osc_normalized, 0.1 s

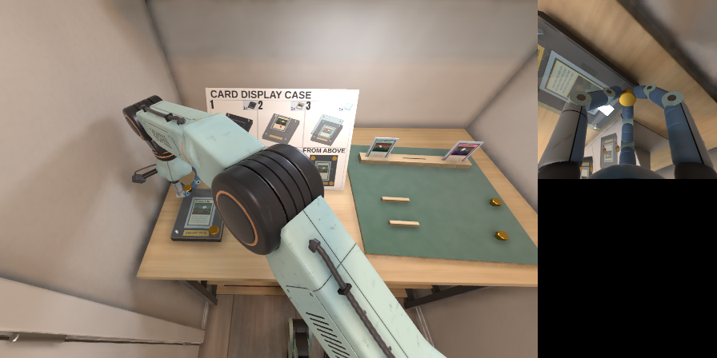R 411 493 46, 0 -1 -100, 98 21 0, 20, tips 0 -18 146, 15 9 145, -15 10 145. Base. Camera 56 216 570, 62 5 -79, 8 -100 0

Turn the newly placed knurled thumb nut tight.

[0.000, 0.000, 0.000, 0.000, 0.000, 0.070, 0.91, 0.000, -0.031, 0.006, 0.025, 0.025, 0.013, -0.019, 0.019, 0.013, 0.000, 0.000, 0.000]
